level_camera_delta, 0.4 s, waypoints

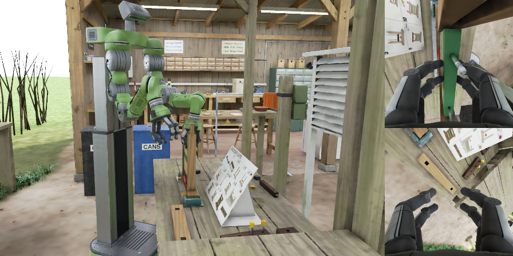R -105 285 1311, 32 91 -25, 78 -41 -48, 46, tips 18 -32 147, 18 31 147, -18 31 147, -18 -31 147. L -12 395 1641, -16 99 -2, -98 -16 -16, 22, tips 18 20 147, 18 -18 146, -18 -18 145, -18 20 147. Base. Camera 1364, 0 18 98, 100 -1 0

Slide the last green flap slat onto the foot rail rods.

R500500500500500500502t500499500i500501500m500501500r500499500 L499502500500500500512t500506500i500492501m500493501r500506499 B500500500
